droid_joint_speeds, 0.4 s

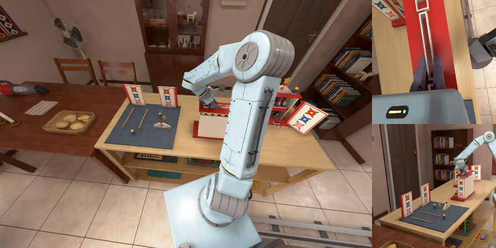R joints 36 26 40 113 -85 101 -66, 443 -161 270, -30 -64 -70, -90 43 0, 15. Torso joints 526. Base. Head -19 49. Camera 14 159 710, 62 -21 -76, -32 -95 0

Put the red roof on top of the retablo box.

[0.00, 0.05, 0.00, 0.05, -0.02, -0.08, 0.12, 1.00, 0.000, 0.000, 0.000, 0.000, 0.00, 0.00]
